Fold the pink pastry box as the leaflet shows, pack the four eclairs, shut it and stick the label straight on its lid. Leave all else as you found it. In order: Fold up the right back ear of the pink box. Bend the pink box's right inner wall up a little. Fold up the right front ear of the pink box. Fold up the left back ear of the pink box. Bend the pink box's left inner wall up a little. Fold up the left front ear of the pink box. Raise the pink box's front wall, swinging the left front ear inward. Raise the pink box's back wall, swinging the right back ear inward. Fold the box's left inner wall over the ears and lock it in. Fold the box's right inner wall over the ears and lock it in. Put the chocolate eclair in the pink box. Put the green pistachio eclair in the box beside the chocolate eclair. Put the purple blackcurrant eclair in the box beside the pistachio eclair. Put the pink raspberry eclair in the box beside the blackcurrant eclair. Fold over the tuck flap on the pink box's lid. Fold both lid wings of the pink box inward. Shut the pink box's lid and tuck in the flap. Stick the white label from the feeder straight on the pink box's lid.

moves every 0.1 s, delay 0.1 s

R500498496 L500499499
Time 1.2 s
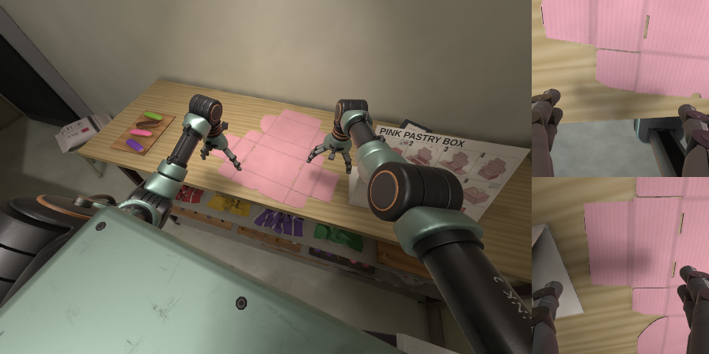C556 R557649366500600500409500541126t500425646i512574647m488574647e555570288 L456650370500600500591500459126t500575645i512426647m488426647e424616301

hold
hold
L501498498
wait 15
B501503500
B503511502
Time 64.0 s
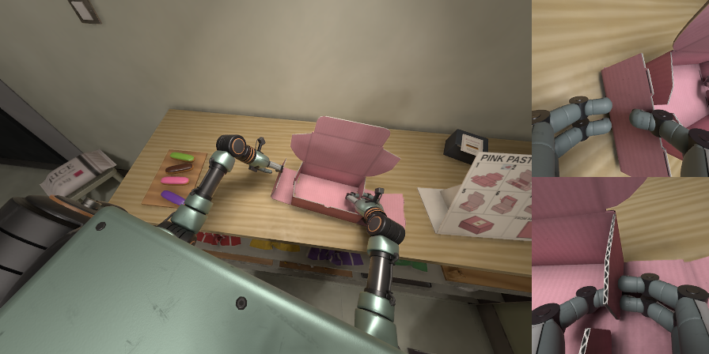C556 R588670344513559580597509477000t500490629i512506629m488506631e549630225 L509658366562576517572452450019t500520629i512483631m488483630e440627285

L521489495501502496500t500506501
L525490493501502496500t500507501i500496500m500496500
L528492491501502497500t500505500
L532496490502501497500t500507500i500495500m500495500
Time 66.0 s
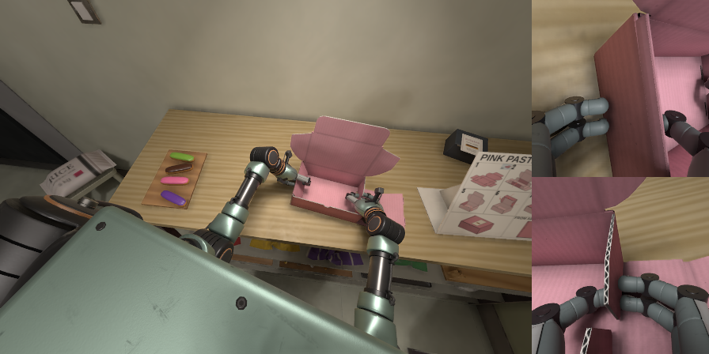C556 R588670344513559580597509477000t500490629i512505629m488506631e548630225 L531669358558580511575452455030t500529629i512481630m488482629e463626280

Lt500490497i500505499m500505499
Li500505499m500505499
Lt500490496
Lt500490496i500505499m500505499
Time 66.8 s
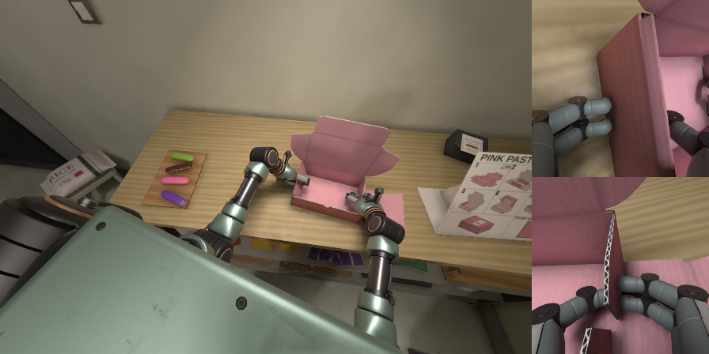C556 R588670344513559580597509477000t500490629i512505629m488506631e548630225 L531669358558581511575452455026t500527629i512483630m488484630e463627280

hold
Lt500486494i500510497m500510496
hold
Lt500485493i500511496m500511496
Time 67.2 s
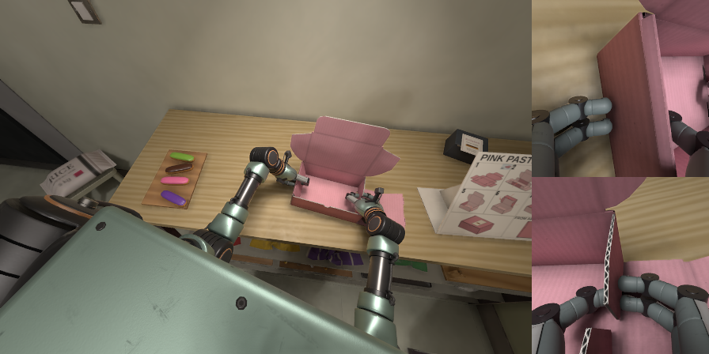C556 R588670344513559580597509477000t500490629i512506629m488506631e548630225 L530669358558581511575452455023t500525629i512484630m488485629e463627280

hold
Lt500485492i500511496m500511495
hold
hold
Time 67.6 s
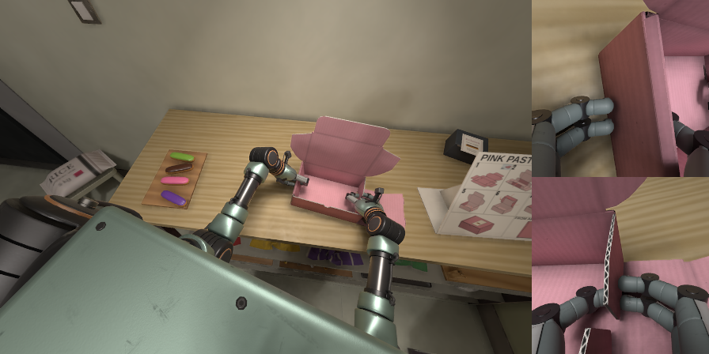C556 R588670344513559580597509477000t500490629i512506629m488506631e549630225 L530669358558581511575452455020t500522629i512485630m488486629e463627280

hold
hold
L502502499506500497500
L502505499512500494500
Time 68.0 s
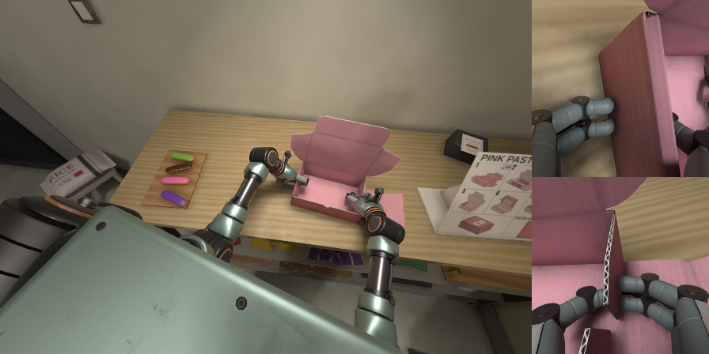C556 R588670344513559580597509477000t500490629i512506629m488506631e549630225 L530670358559580514575453453018t500522629i512486630m488487629e462627278

L501508498515501493500
L502511498516501494500t500489495m500509498
L501515498517501494500t500490495i500512494
L501520497517501493500
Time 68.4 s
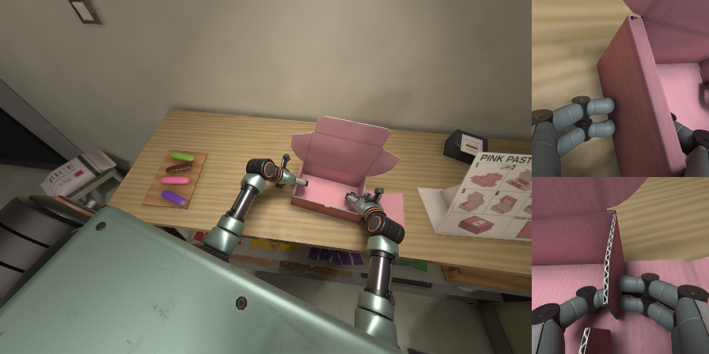C556 R588670345513559580597509477000t500490629i512506630m488506631e549630226 L531669360563572529573458446016t500519627i512486630m488487627e461629272

L500523495513502495500
hold
hold
hold
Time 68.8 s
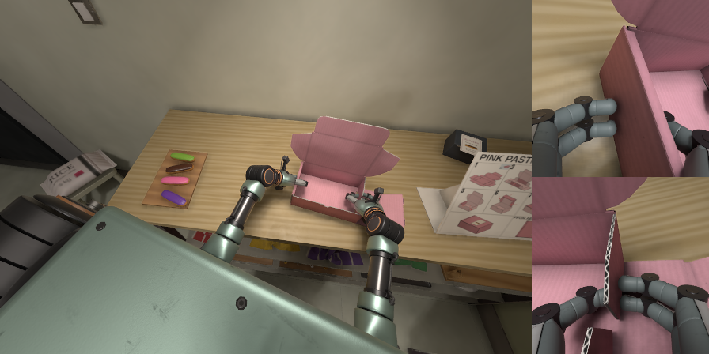C556 R588670345513559580597509477000t500490629i512506630m488506631e549630226 L531669362563568537574462444012t500518626i512488629m488489626e460629268

hold
hold
hold
L500518492502505497500
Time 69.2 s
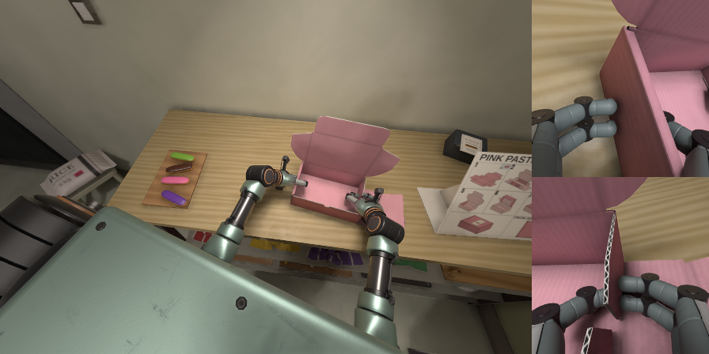C556 R588670345513559580597509477000t500490629i512506630m488506631e549630226 L531669362563568538574462444012t500518626i512488629m488489626e460629268

L500514492499505497500t500494498i500508497m500506500
L500510492497505497500t500496499i500506498m500505500
L500506493496504498500t500497500i500504499m500503500
L500501493496504499500t500499499i500502499m500502499
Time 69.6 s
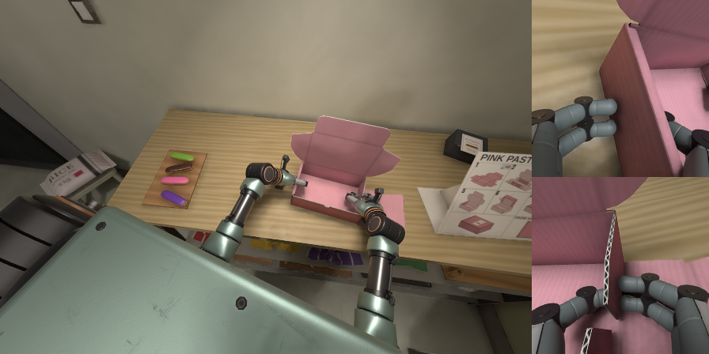C556 R588670344513559580597509477000t500490629i512506629m488506631e549630225 L531669360563571532573460445013t500518627i512488629m488489628e460629269

L500497494495503499500t500500499i500499500m500500499
L501495497495502499500t500502499i500499500m500499499
L502493499495501500500t500500499i500501500m500501499
L501489500494501501500t500501499i500499500m500500499
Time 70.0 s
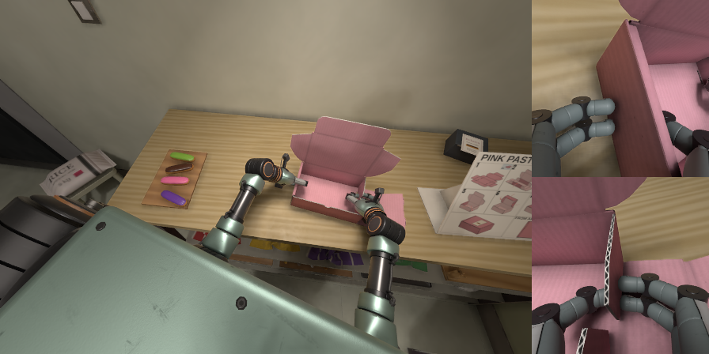C556 R588670344513559580597509477000t500490629i512506629m488506631e549630225 L530668358563574525573456447016t500520627i512486629m488487628e460629272

L501483500492502501500t500504500i500497500m500497499
L500477500490502501500t500509501i500489500m500489500
L499474499488502501500t500504502i500492501m500491502
L499470494485502499500t500506502i500489501m500489503
